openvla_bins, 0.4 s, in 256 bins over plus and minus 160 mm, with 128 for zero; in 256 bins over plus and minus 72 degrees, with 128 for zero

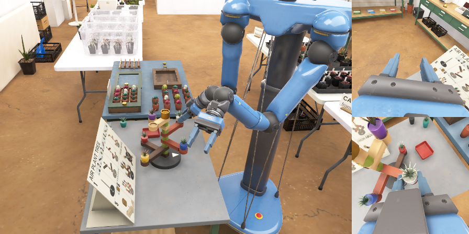R 30 3 1465, -68 54 49, 19 -52 83, 38. L 78 102 977, -46 81 -37, -86 -29 43, 56. Base. Camera 989, 2 -85 -53

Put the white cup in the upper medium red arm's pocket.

126 131 131 128 127 129 81 128 128 128 128 128 128 151 128 128 128
